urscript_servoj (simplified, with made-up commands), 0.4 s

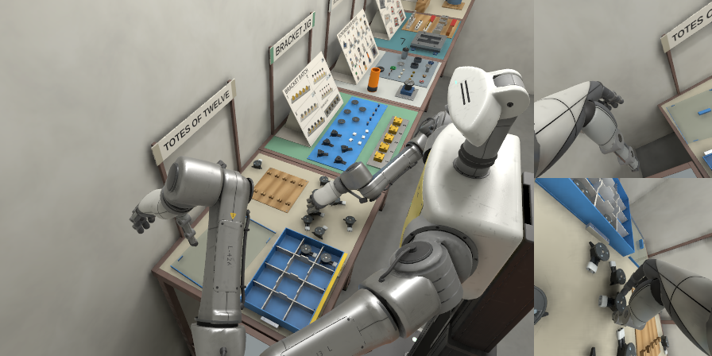R joints 0 59 -55 123 -9 -38 21, 440 -262 26, 38 -22 -90, 58 82 4, 20, tips 14 26 134, 16 76 135, 7 47 77, -11 44 69. L joints 55 66 -21 125 67 -102 57, 601 306 490, 0 0 -100, -100 0 0, 104, tips 9 10 133, 25 -112 135, 6 -113 135, -11 -113 131. Torso joints 832. Base. Camera 185 668 1133, 32 -64 -70, -91 -41 -3
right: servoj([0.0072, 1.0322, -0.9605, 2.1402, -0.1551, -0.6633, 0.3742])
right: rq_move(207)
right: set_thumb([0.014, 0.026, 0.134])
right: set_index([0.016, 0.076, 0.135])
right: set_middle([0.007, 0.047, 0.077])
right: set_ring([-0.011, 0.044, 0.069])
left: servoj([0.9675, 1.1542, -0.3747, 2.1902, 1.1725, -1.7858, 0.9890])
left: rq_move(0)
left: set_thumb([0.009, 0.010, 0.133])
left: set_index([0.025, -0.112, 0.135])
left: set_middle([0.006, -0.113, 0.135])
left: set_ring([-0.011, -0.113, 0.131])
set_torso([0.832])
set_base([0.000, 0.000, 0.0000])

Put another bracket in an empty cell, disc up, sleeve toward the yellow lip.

right: servoj([0.0126, 1.0424, -0.9610, 2.1599, -0.1462, -0.6770, 0.3748])
right: rq_move(244)
right: set_thumb([0.014, 0.032, 0.133])
right: set_index([0.016, 0.071, 0.135])
right: set_middle([0.007, 0.047, 0.074])
right: set_ring([-0.011, 0.045, 0.065])
